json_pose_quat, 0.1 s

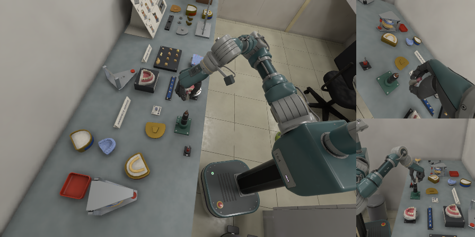R 420 -298 164, 0 1 -100, 99 10 0, 13, tips 15 30 124, 25 58 125, 6 58 125, -10 43 56, -22 42 51. Base. Camera 566 92 693, -16 -47 -87, -98 14 10
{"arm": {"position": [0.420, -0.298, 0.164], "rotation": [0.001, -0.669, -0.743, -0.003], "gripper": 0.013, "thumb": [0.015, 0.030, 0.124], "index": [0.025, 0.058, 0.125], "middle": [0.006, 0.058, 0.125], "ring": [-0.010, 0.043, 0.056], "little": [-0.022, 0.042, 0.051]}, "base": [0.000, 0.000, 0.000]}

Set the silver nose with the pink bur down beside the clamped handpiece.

{"arm": {"position": [0.419, -0.328, 0.127], "rotation": [0.000, -0.669, -0.743, -0.002], "gripper": 0.000, "thumb": [0.017, 0.047, 0.119], "index": [0.022, 0.048, 0.122], "middle": [0.006, 0.050, 0.121], "ring": [-0.011, 0.043, 0.055]}, "base": [0.000, 0.000, -0.001]}
